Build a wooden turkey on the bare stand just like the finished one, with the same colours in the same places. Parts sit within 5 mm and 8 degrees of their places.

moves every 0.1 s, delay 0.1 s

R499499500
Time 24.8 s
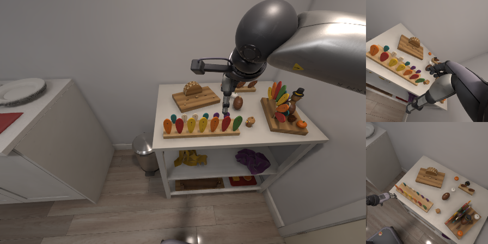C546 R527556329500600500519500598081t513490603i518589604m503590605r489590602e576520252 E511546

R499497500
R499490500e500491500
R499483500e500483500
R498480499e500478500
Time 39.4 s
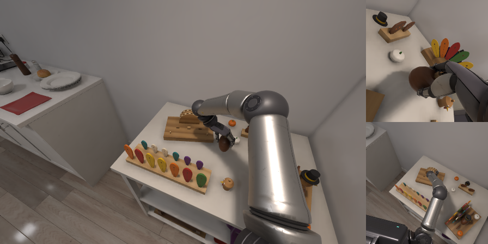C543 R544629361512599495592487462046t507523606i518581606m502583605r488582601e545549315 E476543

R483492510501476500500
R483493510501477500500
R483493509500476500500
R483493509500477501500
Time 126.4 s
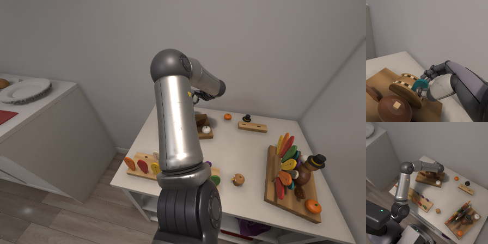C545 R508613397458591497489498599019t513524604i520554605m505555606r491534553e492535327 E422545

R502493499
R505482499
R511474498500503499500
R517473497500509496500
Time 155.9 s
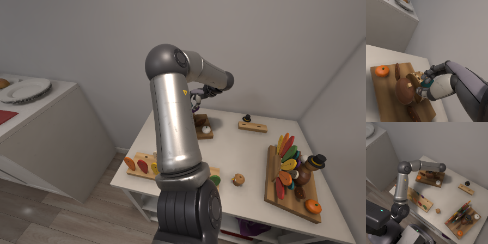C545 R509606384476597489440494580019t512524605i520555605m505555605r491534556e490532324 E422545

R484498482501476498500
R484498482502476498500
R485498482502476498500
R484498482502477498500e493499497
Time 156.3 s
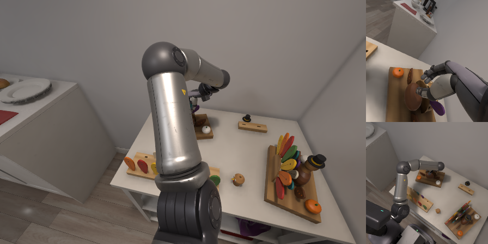C545 R503605377483597485417495556019t512524605i520555605m505555605r491534556e488530323 E422545

R484499482502477498500e492499497
R485499483502477498500e491500497
R485499482502476499500
R486499483502476499500
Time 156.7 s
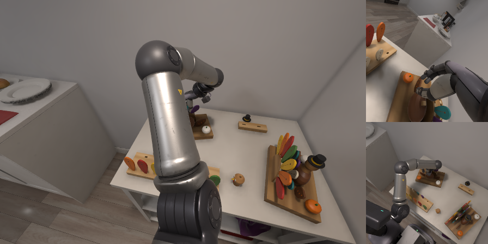C545 R498605371490598484405496531019t512524605i520555605m505555605r491534556e486530322 E422545

R485499482502476499500
R485500483503477499500
R485500482503477499500
R485500482503476500500
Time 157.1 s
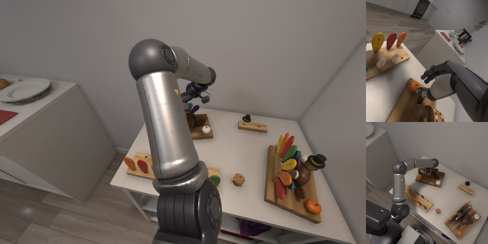C545 R494605366496599484400497505019t512524605i520555605m505555605r491534556e483528320 E422545

R486501482502476500500
R485501482502476500500
R486501483503477500500
R485501482503477500500
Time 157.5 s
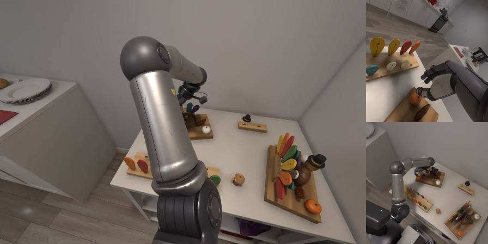C545 R489605359501599487404497473019t512524605i520555605m505555605r491534556e481527317 E422545

R485502482503477501500
R485503481502476501500
R485503481502476501500e489498491
R485503481502476501500e487498490
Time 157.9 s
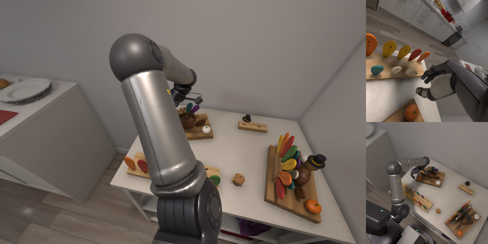C545 R484606353503600491415498447019t512524605i520555605m505555605r491534556e478525314 E422545

R484504481502477501500
R484506481502477502500
R484507480502477502500
R484509479502476502500e495495490
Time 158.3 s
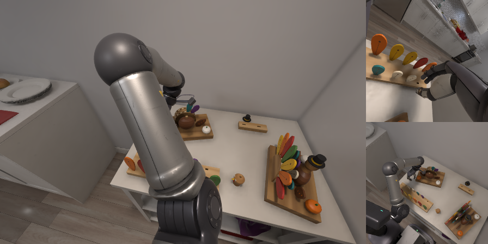C545 R478608347504600495434499425019t512524605i520555605m505555605r491534556e474524310 E422545

R483511479502476502500e502493492
R484515480502477502500e506494497
R485519482502477502500e510496503
R489523486502480502500e509501508
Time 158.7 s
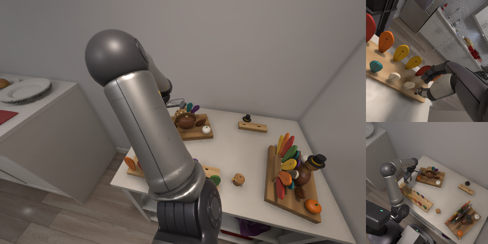C545 R473612340502600498459499409019t512524605i520555605m505555605r491534556e474522307 E422545

R493525491501486502500e508506513
R497521496501492501500e507507513
R499513498
hold
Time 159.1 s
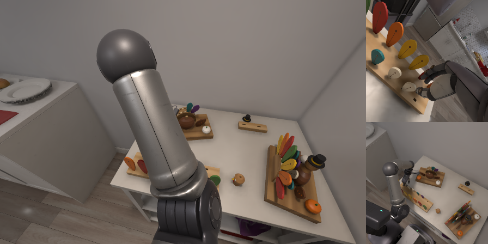C545 R470621337500600500477500403019t512524605i520555605m505555605r491534556e476523310 E422545

hold
hold
hold
R500510499e506505509
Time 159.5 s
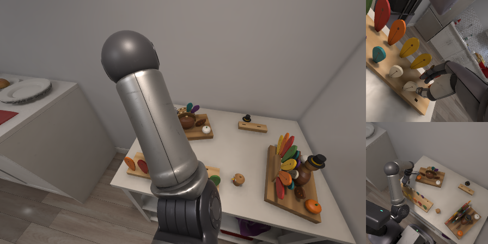C545 R469622337500600500478500402019t512524605i520555605m505555605r491534556e477523311 E422545

R500520498e510509516
R500524498
R500520499
R500512499
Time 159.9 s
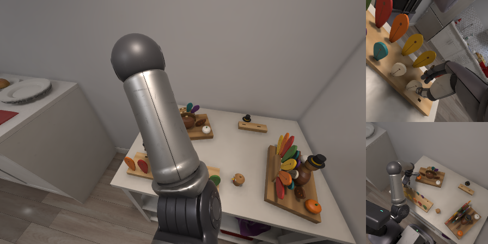C545 R469627336500600500478500402019t512524605i520555605m505555605r491534556e479526315 E422545

hold
hold
hold
Rt500505500i500496500m500496500
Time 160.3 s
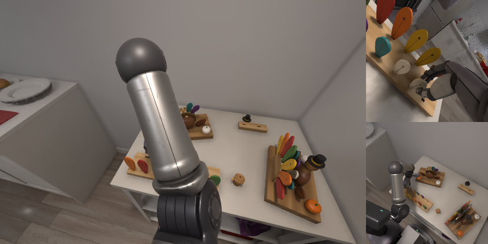C545 R469631336500600500478500402019t512524605i520555605m505555605r491534556e479527317 E422545

Rt500506500m500495500
Rt500506500i500495500m500495500
Rt500506500i500495500m500495500
Rt500505500i500495500m500495500
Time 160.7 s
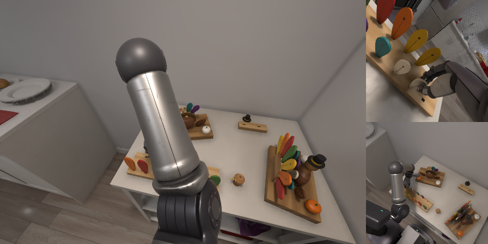C545 R469631336500600500478500402008t512529605i520550605m505550605r491534556e479527317 E422545

Rt500505500i500495500m500495500
Rt500502499i500498500m500499500
Rt501508497i499497499m500498498r500500499
Rt502515494i499495497m500495496r500500497
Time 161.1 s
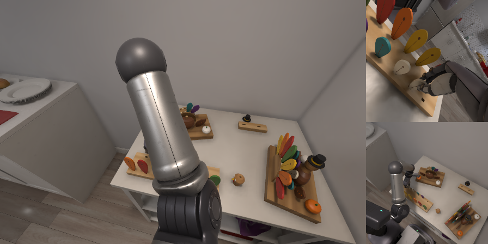C545 R469631336500600500478500402004t512531605i520547606m505547606r491534556e479527317 E422545

Rt502517493i499493497m499493496
hold
Rm499492497r500500498
R500498499i498492497r500500498
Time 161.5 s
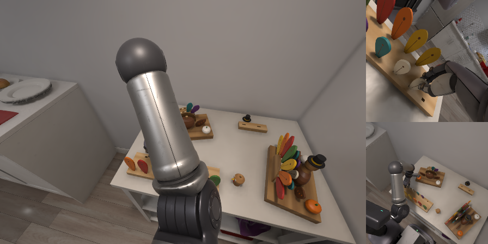C545 R469631336500600500478500402001t513533604i520547605m505547605r491534553e479527317 E422545

R500488499r500500498
R500477500500501500500t502515494m500492496r500500498
R504471504499506498500
R510472508498512496500r500501498
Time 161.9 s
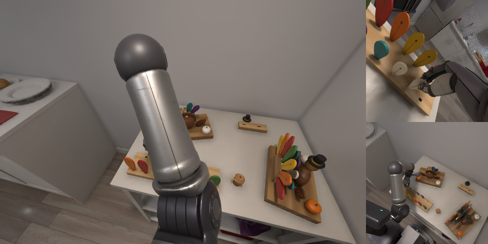C545 R469626336500600500477500403001t513533604i520547605m505547605r491534550e480525315 E422545

R515477514498517494500
R519481517497520494500e503499501
R520484518497521493500r500501498
R520486518496522493500
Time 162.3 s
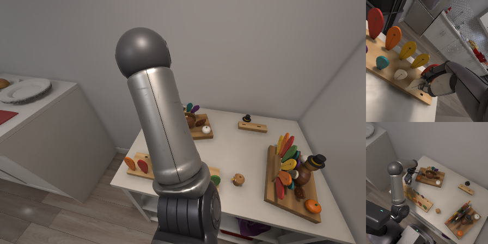C545 R475618341507600496458499409001t513533604i520547605m506547605r491535548e482523313 E422545

R519488518496522493500
R518489518495522494500
R518491517495522494500
R518492517494522494500
